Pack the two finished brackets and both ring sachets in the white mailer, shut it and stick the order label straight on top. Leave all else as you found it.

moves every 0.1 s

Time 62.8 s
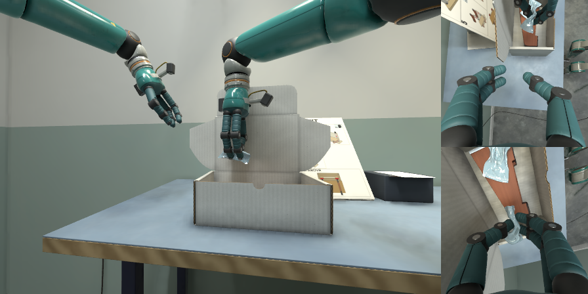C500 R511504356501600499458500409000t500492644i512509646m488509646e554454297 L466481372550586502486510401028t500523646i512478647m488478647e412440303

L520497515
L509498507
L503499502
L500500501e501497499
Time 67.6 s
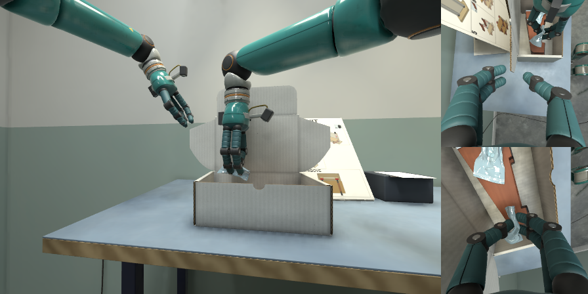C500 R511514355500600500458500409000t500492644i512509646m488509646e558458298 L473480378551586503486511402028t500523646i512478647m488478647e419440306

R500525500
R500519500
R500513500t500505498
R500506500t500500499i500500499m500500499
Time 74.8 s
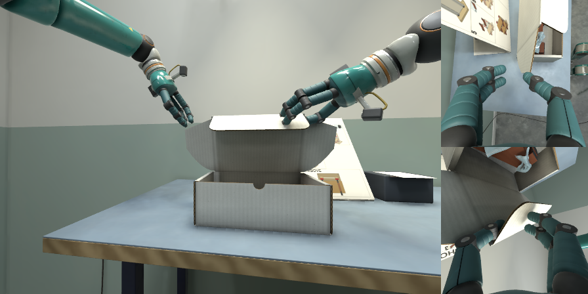C500 R542486351429546554433482428034t500476644i512529646m488525646e628466260 L473480377551586503486511402028t500523646i512478647m488478647e419440306

R502507500510493491500
R501502503500499498500t500497501i500498500m500502501
R499496506490504505500t500495501i500501500m500504501
R498492508483508509500t500493502i500503501m500506501e494491508
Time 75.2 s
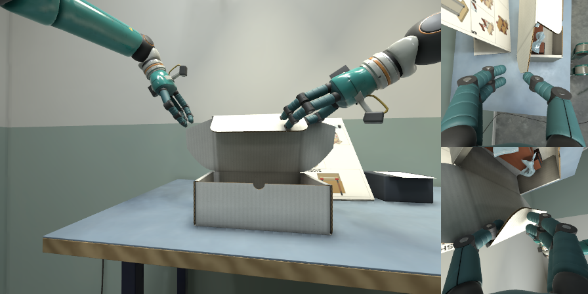C500 R542486352429547552435486425038t500473645i512528646m488527646e628467261 L473480377551586503486512402028t500523646i512478647m488478647e419440306

R498489509479511511500t500494501i500504500
R498489509478512512500i500503500
R499490510478512513500
R500491510478513513500
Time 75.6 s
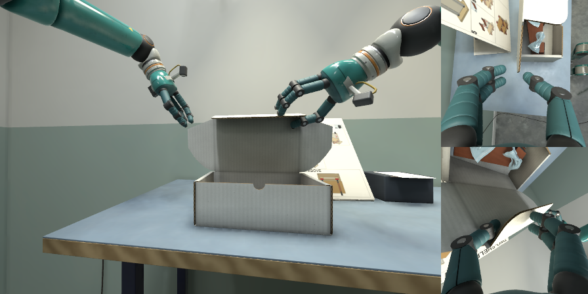C500 R541482355429551548430452447049t500467646i512534646m488532647e624463266 L473480377551586503486512402028t500523646i512478647m488478647e419440306

R501491510478513512500t500504500i500501500m500496500
R502490509479513512500i500498500m500497500e493490508
R505490508480512511500t500506499i500495500m500496499e494490505
R517488501487508507500e501493496
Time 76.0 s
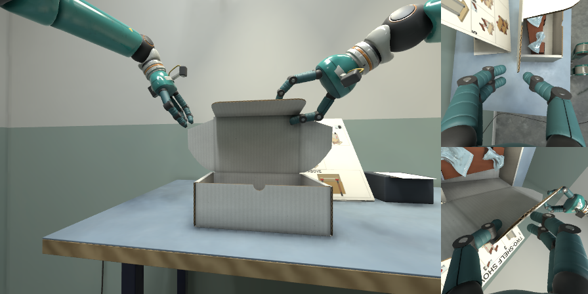C500 R542479359428553546433430477045t500470646i512534646m488529647e621460269 L473481377551586503486512402028t500523646i512478647m488478647e419440306

R530486495495502503500t500506499i500493499m500495499e508496488
R535487494503493496500t500506499i500493499m500494499
R532490497509485490500t500506499i500494499m500494499
R524496501513479486500t500501501i500496501m500497501
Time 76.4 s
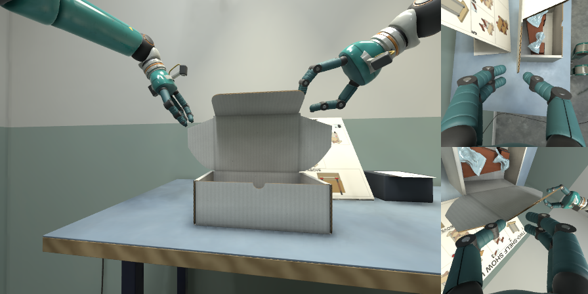C500 R556472358428556540432431474030t500477644i512526646m488523645e623459266 L473480377551586503486512402028t500523646i512478647m488478647e419440306

R518500504514476483500i500497501
R516501505515475482500i500501501m500502501
R516500505516475482500t500504499i500498499m500498499e482492518
R516500504515476483500t500501500i500499500m500499500e483490514
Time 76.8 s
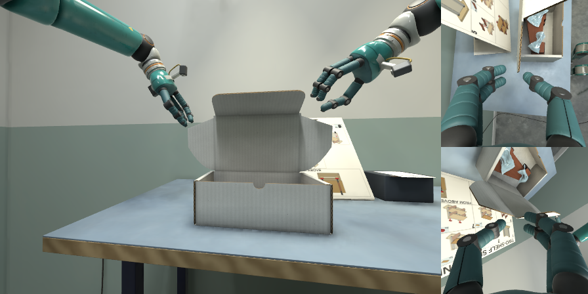C500 R564473359431567527435459436029t500477645i512524646m488523646e616458273 L473480377551586503486511402028t500523646i512478647m488478647e419440306

R516501504515476483500t500504499i500496499m500496499
R515504504515476482500t500498501i500499501m500500501
R513505504515476483500
R511510503514478484500
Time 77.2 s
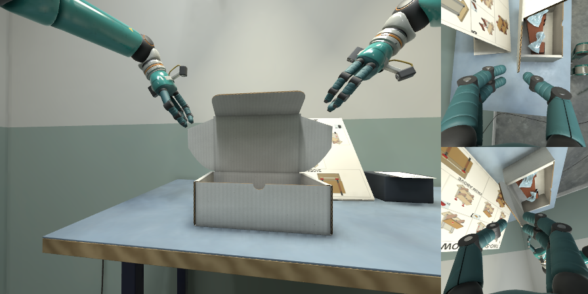C500 R571475360441579520457490410027t500478645i512522647m488521646e609455279 L473481377551586503486511402028t500523646i512478647m488478647e419440306

R508514502512480485500t500499500
R505514501510483488500
R504510501507488491500
R503505500504494495500
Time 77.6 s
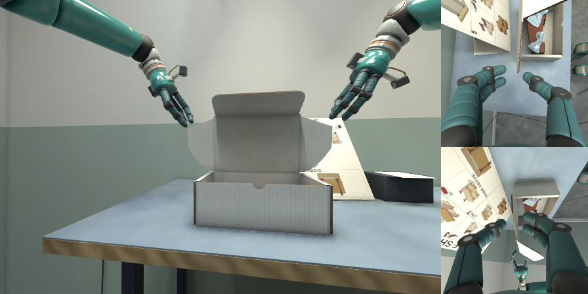C500 R574480361452586518481510402028t500477645i512522647m488522647e608456280 L473481377551586503486511402028t500523646i512478647m488478647e419440306

hold
R500500500
hold
R499502501 L501502500
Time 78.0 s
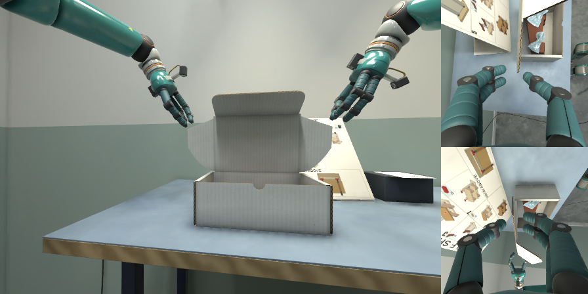C500 R574480361453586518483511402028t500477645i512522647m488522647e608456280 L473481377551586503486512402028t500523646i512478647m488478647e419440306

R496509502501499500500 L505508498501501500500
R492517503e504507499 L510516496502502500500
R491521504501499500500e503507500 L512520497501502499500
R489521504 L512521498
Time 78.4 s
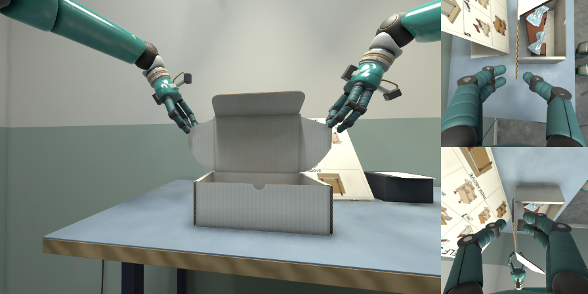C500 R571488362453586519484513402028t500477645i512522647m488522647e609458280 L477487376551586503484513402028t500523646i512478647m488478647e418442306

R489520504 L512521500500501500500
R491516504 L511516501
R495510503 L506510500
hold
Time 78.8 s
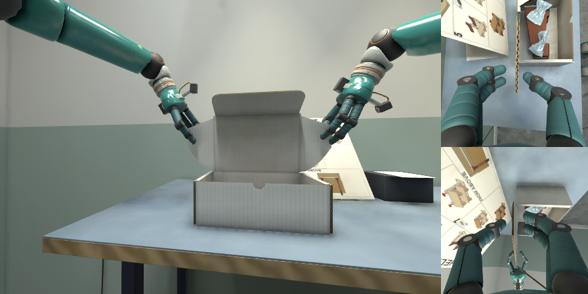C500 R568493364452586519485513402028t500477645i512522647m488522647e608462281 L481493376551586503483513402028t500523646i512478647m488478647e419444308

hold
Rt500504500i500495500m500495500 L500500500t500496500i500504500m500504500
Rt500505500i500494500 Lt500495500i500505500m500505500
Rt500505500i500494500m500494500 Lt500495500i500505500m500505500
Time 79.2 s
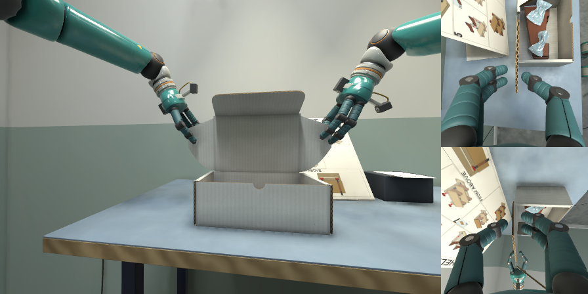C500 R568493364452586519485513402020t500481645i512518647m488518647e608462281 L481493376551586503483513402021t500519646i512481647m488481647e419444308

Rt500505500i500494500m500494500 Lt500495500i500505500m500505500
Rt500505500i500494500m500494500 Lt500495500i500505500m500505500
Rt500505500i500494500m500494500 Lt500495500i500505500m500505500
Rt500505500i500494499m500494499 Lt500495500i500505500m500505500
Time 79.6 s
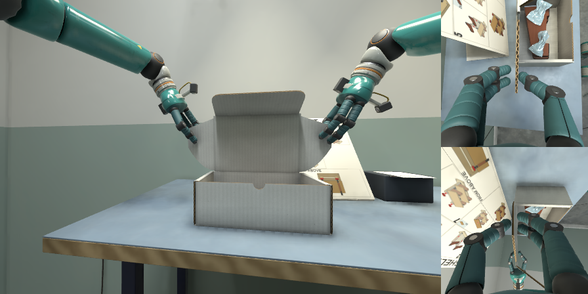C500 R568493364452586519485513402008t500486645i512512647m488512647e608462281 L481493376551586503483513402009t500514646i512487647m488487647e419444308

Rt500505500i500494499m500494499 Lt500495500i500505500m500505500
Rt500505500i500494500m500495500 Lt500495500i500505500m500505500
Rt500505500i500495500m500495500 Lt500495500i500505500m500505500
Rt500503499i500498499m500499499 Lt500500499i500505500m500505500
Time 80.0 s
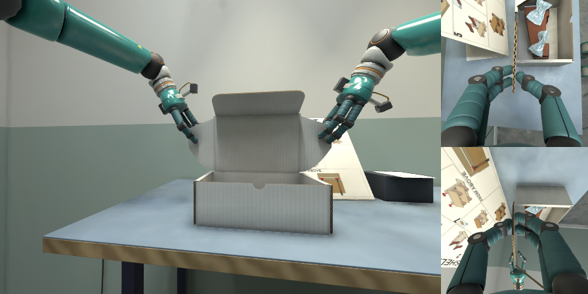C500 R568493364452586519485513402000t500490646i512507647m488507647e608462281 L481493376551586503483513402001t500509646i512491647m488492647e419444308

Rt500508496i500494497m500495497 Lt500497498i500502499m500502499
Rt500514492i500490494m500491495 Lt500490496i500506497m500506497
Rt500515492i500488494m500489495 Lt500484493i500510495m500509495
Rt500515492i500488494m500489495 Lt500484492i500511495m500510495
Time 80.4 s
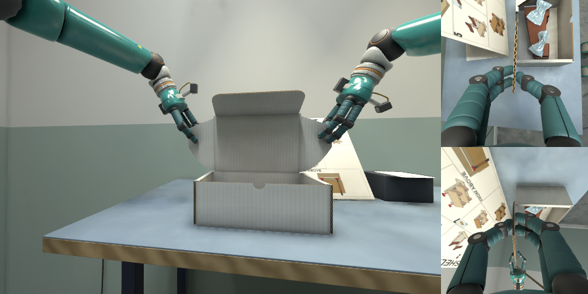C500 R568494364452586519485513402000t500492645i512507646m488506646e608462281 L481493376551586503483513402000t500508645i512493646m488493646e419444308

Lt500484492i500512494m500511495
R500499499 L500500499500499500500
R499500497499505501500 L499500497499495499500
R499500494499510502500 L499500494498490499500
R498500492498512502500 L499500492498487499500e486490490
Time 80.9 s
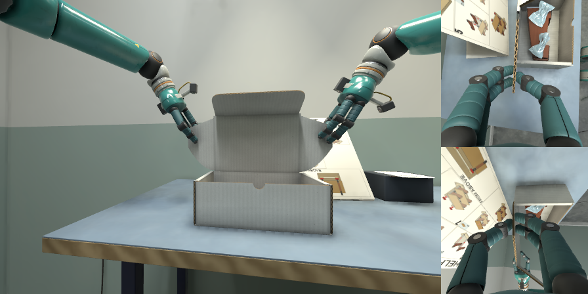C500 R567494362453585522477512403000t500492645i512506646m488507646e611462279 L481493375552585506491512401000t500508645i512493646m488493646e416443306

R497501491498514503500 L500500491497486498500e487488489
R496501491498515503500 L500501491497485498500e487491490
R496501491497515503500 L501501491497485497500e487493490
R496501492497515504500 L502501490497486497500
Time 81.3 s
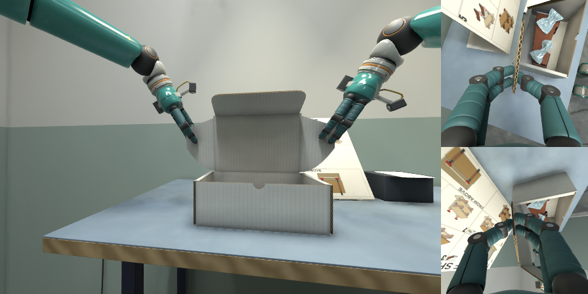C500 R566494359455584529456507410000t500492645i512506646m488507646e617461273 L481494372552584514514508401000t500507645i512493646m488492646e410439301

R495501492498515504500e511495488 L502500490496486497500t500485493i500511495m500513494
R494501492498514504500 L503500491496485497500
R493501493498514504500 L505500491497485496500
R493501493498514505500 L505500491497486496500
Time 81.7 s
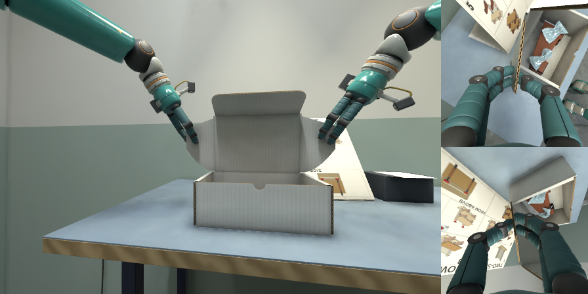C500 R565494356457583536439503420000t500492645i512506646m488507646e621460268 L482494368552583520533503406000t500507645i512493646m488492646e406436297

R493501494498515505500 L506500491497486495500
R492501494498515505500 L506500491497486495500e493498494
R492501494499514505500 L506500492497486495500e492501495
R492502495499514506500 L507500492498486495500e494500496
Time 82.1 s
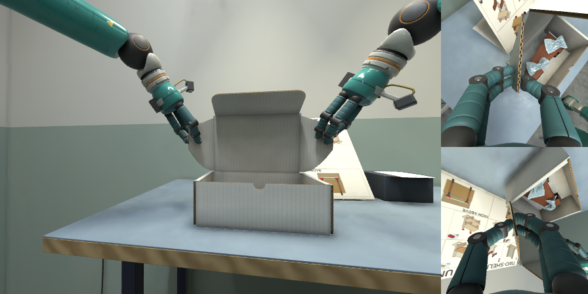C500 R561494353460580544422495438000t500492645i512506646m488507646e624459264 L484495365552580529555495417000t500508645i512493646m488492646e403434294

R491502496499514506500t500514493i500489495m500487494 L508500492498486494500e495499496
R491502496499514506500 L508500493498486494500e496500497
R491502497499514506500 L508500494498486494500e498500498
R491502498500514506500 L509500494498487493500e499500499
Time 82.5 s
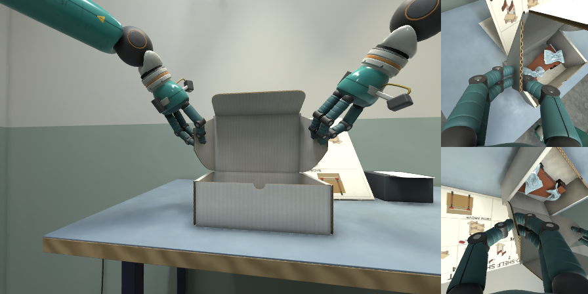C500 R558494352463577552411487456000t500492645i512506646m488507646e625458262 L487495362551577538571487431000t500508645i512492646m488493646e401434293

R491502498500513507500 L509500495498487493500e499500500
R490502499500513507500 L510500496498487493500e500501501
R490502500501514507500 L510500496498487493500m500511496e501502502
R490502500501514508500 L510500496498487492500e501502502
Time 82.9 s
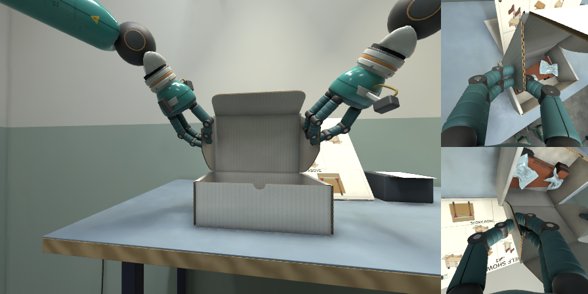C500 R554495351466573559406478472000t500492644i512506646m488507646e625458262 L490495360550574545581479445000t500508646i512492646m488493645e401434293

R491502501501513508500 L510500496499487492500e502500502
R492507497504510505500 L508505493502490493500
R494513492507507503500 L505511489506493494500
R497521487510502500500 L501520484510498497500
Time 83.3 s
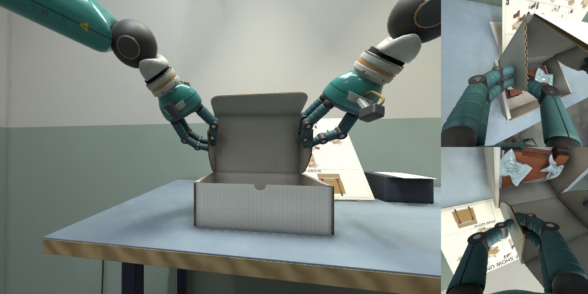C500 R550496349470567567405470487000t500492644i512507646m488508646e626459261 L493497357549568555586470460000t500509646i512492646m488493646e400435293

R500527485513498496500 L498526483513503499500
R502528488512498495500t500512495i500487494 L498527486512504500500
R501523492509498496500 L499523490510504501500
R501514497505499497500 L500515495
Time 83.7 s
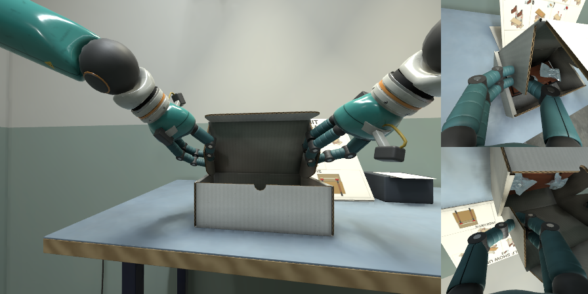C500 R550505343471556578405477481000t500493644i512507647m488508646e630466257 L491505351550556566586477454000t500509646i512493645m488492646e395446295

R502507501 L501507499501502500500
hold
Lt500483491
R500500501500500500500i500486493m500485493
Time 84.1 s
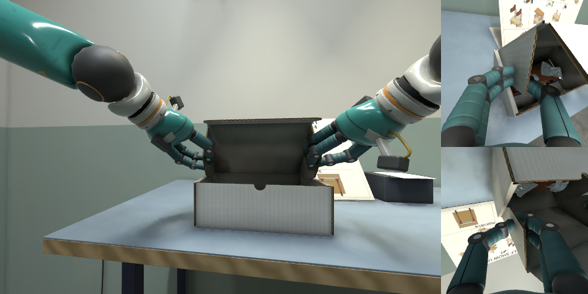C500 R550507342471554579404479480000t500493644i512507647m488508646e630467257 L491507350551554567585479452000t500509646i512493645m488492647e395447295

hold
R501501501 Li500511497
R501501501
R500500500500500500500
hold
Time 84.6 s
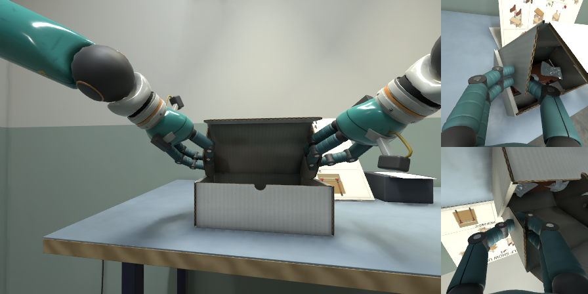C500 R550507341471553580404479480000t500493644i512507647m488508646e630467257 L491507350551554567585479452000t500509646i512493646m488492647e395447295

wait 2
R500501501t500511495m500486493
Rt500505498i500493497m500493497
Rt500499500i500501500m500501500
Rt500498500i500502500m500502500
Rt500497500i500503500m500503500
Rt500496500i500504500m500503500 L502503501
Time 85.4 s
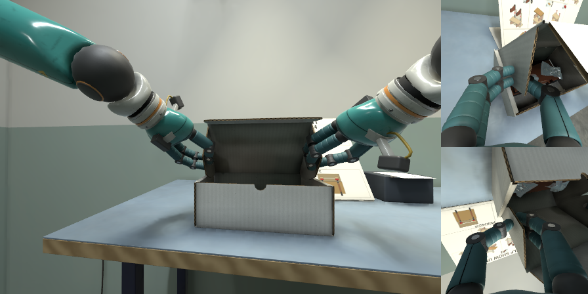C500 R550507341471553579404479480003t500490644i512510647m488510647e630467257 L491507350551554567585479452000t500509646i512493646m488492647e395447295

R500500501t500491501i500509500m500508500
Rt500490501
Rt500494501
hold
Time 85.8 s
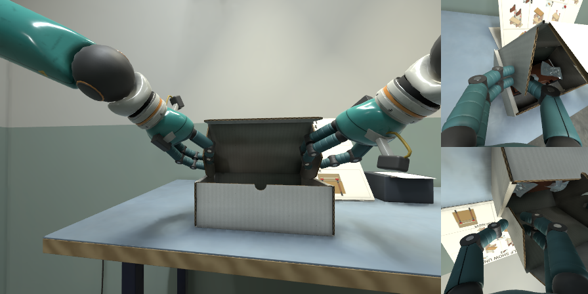C500 R549507342471553579404479480020t500481645i512518647m488517647e630467257 L491507350551554567585479452000t500509646i512493646m488492647e395447295

hold
R500501494497500500500i500500499 Lt500482490i500510497m500512494
R499501484493500501500
R502498477492500501500
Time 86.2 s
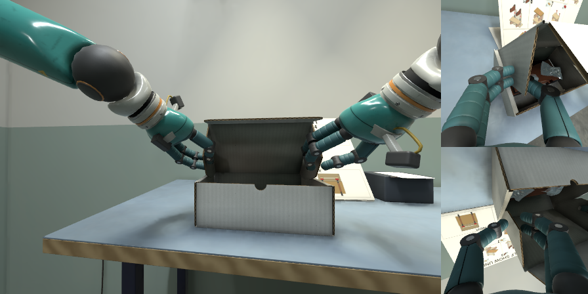C500 R549507337471558576405477481020t500481646i512518646m488518647e630465256 L491507350551554567585479452000t500508646i512492646m488492646e395447295

R508494475492500501500i500501500m500501500
R520486479493501502500t500491500i500509500m500509500
R534476488494503503500t500483500i500518500m500518500
R532473497490510507500t500476500i500524500m500525500
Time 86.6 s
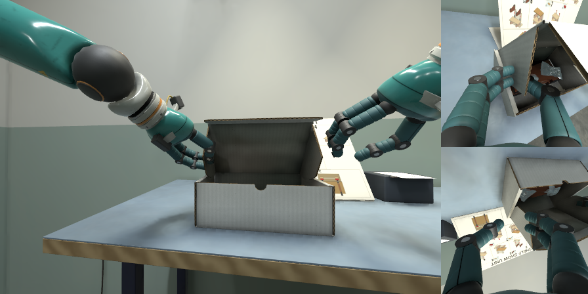C500 R558501330471564571405473486035t500473646i512525647m488525647e635458243 L491507350551554567585479452000t500508646i512492646m488492646e395447295

R517474505484519513500t500481500i500520500
R504476509480525517500i500512500
R499479510478526518500e488491526
R499479510478526518500e485488527
